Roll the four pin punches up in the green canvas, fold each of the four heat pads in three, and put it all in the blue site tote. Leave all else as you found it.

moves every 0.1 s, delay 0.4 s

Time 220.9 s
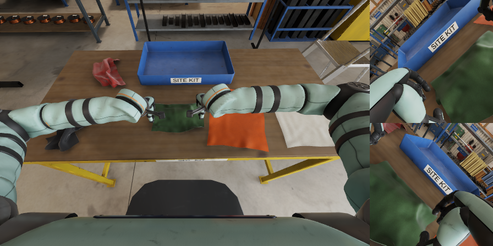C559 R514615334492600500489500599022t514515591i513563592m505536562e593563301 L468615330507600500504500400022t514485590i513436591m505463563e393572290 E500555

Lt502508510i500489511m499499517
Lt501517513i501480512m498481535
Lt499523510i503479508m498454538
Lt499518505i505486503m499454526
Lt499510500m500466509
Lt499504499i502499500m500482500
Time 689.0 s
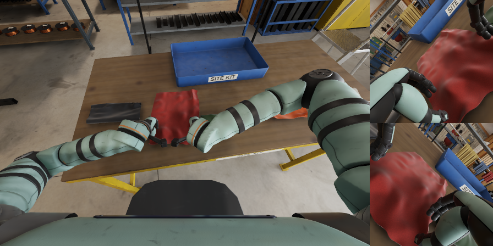C559 R507625315498600501500499600036t513515604i517563605m504564605e577559308 L469624314503600502499502400035t513485605i518437605m504436605e397597273 E500555

R501499499 L501500500
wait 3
R501502499501500500500i500501500m500501500 L501502499500499501500t500501500i500499500
R502506499 L502506499
R502510499 L502509499499500500500
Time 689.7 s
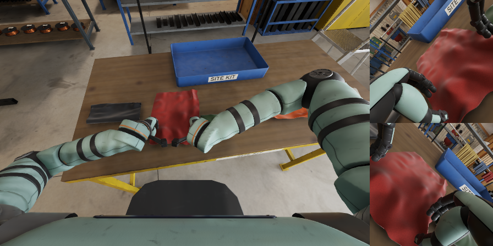C559 R507625315498600501500499600036t513515604i517563605m504563605e578559308 L469625315503600501499501400035t513485605i518437605m504436605e397597273 E500555

R502512500501500500500 L502511499499500500500
R501511500 L501511499
R500509499 L501510499
R500507499 L500507499
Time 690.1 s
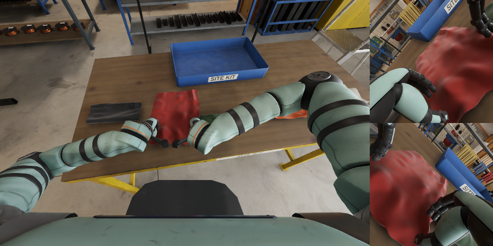C559 R508627315498600502500498600037t513515604i517564605m503564605e578561308 L470627315502600501500501400036t513485605i518436605m504436605e398597272 E500555

R501504499 L500504499
R501501499
hold
R500499499
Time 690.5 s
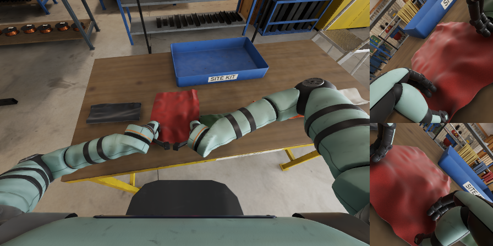C559 R508632315498600503500497600037t513515604i517564605m503564605e578565307 L470632315502600500500500400036t513485605i518436605m504436605e398599271 E500555

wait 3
R500500499 L501500499
R500502499 L501501499
R500502499 L500501499
R501502499 L500501499
